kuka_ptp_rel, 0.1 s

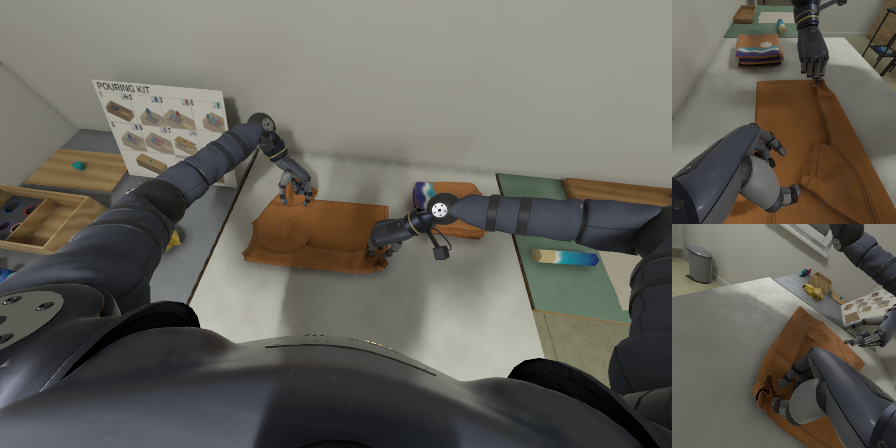R joints 75 43 -112 105 111 -35 -53, 375 -80 35, -14 4 -99, -9 99 5, 6, tips 15 32 125, 16 62 126, 7 44 74, -10 40 66, -21 39 59. L joints 54 32 -58 63 94 -92 -39, 499 191 74, -57 9 -82, -22 94 26, 29, tips 15 -16 124, 15 -77 125, 6 -44 74, -10 -40 66, -22 -39 59. Torso joints 744. Base. Head 8 60. Camera 116 9 639, 49 7 -87, 14 -99 0

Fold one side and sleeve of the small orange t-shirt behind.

R: PTP_REL {A1 1.63, A2 0.36, A3 -2.30, A4 1.80, A5 -3.77, A6 3.45, A7 5.78}
R: GRIP(6.7)
L: PTP_REL {A1 -0.08, A2 -0.07, A3 -0.04, A4 -0.16, A5 -0.06, A6 0.11, A7 -0.15}
L: GRIP(29.3)
SET_torso({t1 1.5})
